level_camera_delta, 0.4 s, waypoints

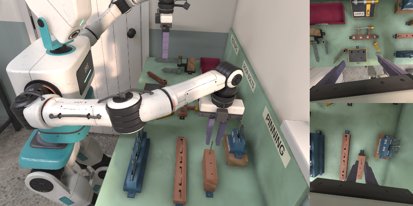R 208 559 562, 0 100 0, 99 0 -12, 22. L 50 411 1001, 0 100 0, 0 0 -100, 128. Base. Camera 1545, 1 58 81, 100 -2 0

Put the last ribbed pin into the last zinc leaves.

R500500500500500500478 L500500500 B500500500
